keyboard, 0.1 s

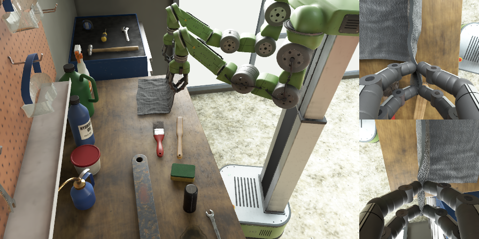R -27 797 1410, -6 100 0, -99 -6 -13, 0, tips 18 -3 147, 18 12 147, -18 11 147, -18 -5 147. L 9 797 1148, -8 100 4, 99 8 12, 0, tips 19 4 146, 18 -12 146, -18 -9 147, -18 6 147. Camera 952, 2 66 75, 100 -3 0

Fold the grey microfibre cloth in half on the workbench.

R> a14 f15 s2 l1 L> a14 f16 s1 k1 l2
